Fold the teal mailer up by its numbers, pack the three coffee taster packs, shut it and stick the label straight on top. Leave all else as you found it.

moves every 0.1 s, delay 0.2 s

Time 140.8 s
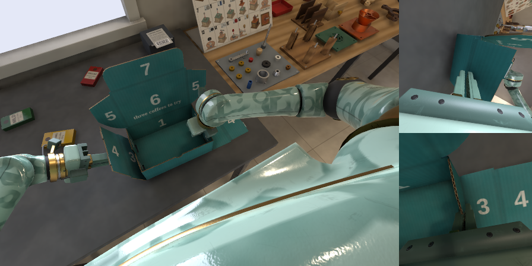C561 R500655332487596524590501544003e579588314 L444633302576554536549416523020e394597211 E470561

L522507511491500518507e504498529
L517510509489499526500e503492536
L512510507489498533500e506489543
L506510506493496537500e512490542
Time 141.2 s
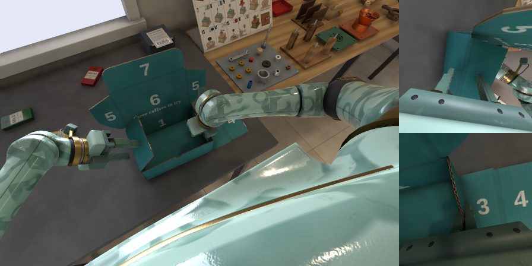C561 R500655332487596525590501544002e579588314 L453635307558577529569436532052e396595223 E470561

L502511506498494539497
L499512507506494538500
L496514507512495536500
L494515506513496531500
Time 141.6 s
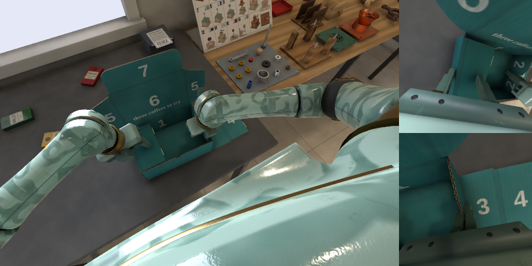C561 R500655332487596525590500544002e578588314 L454640309506595530590482540050e403593239 E470561

L493516505511498526497
L491516503508500523500
L490514501506501520500
L489508498504501512500
